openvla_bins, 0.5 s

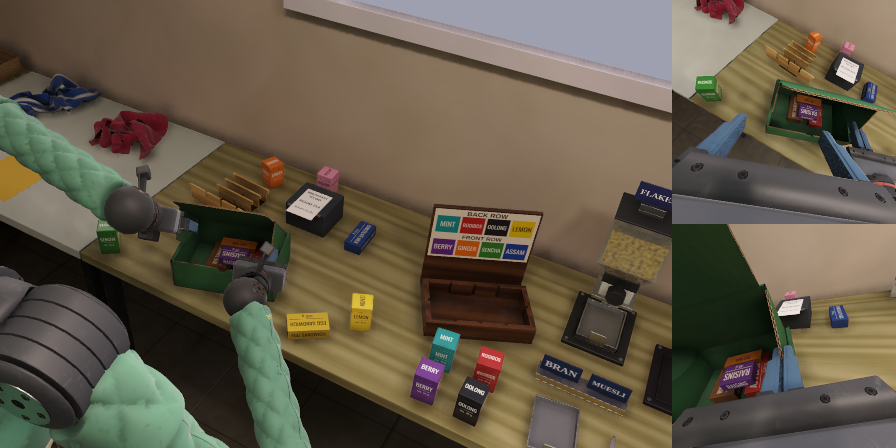R -148 71 1524, 17 -39 90, 98 18 -11, 2. L -355 -1 1405, 9 12 99, 98 15 -11, 100. Base. Camera 1143, 5 -77 -63

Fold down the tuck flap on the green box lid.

128 128 128 128 128 128 7 178 87 143 102 125 134 232 128 128 128
